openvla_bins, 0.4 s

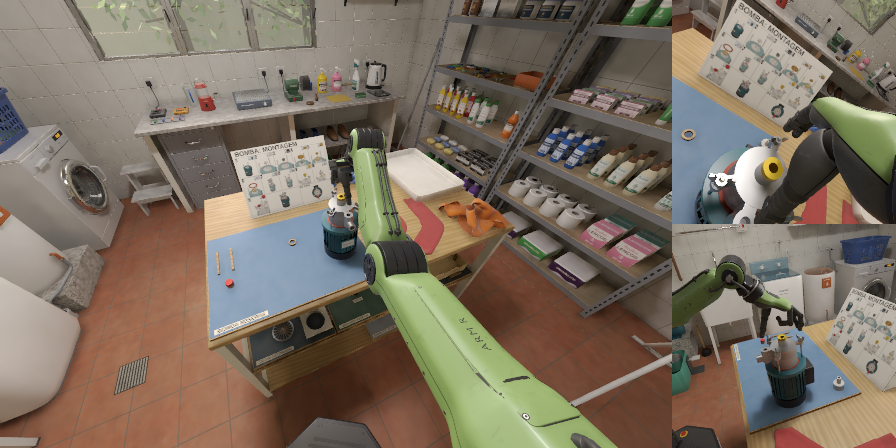R 18 -106 722, 0 71 70, -35 -66 67, 96, tips 15 -12 123, 23 106 124, 6 106 125, -10 40 66. Base. Head 7 44. Camera 723, 0 -72 -70

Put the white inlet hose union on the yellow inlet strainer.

129 117 117 143 129 147 191 128 141 129 128 112 129 128 114 128 128 128 128 128 128 128 128 128
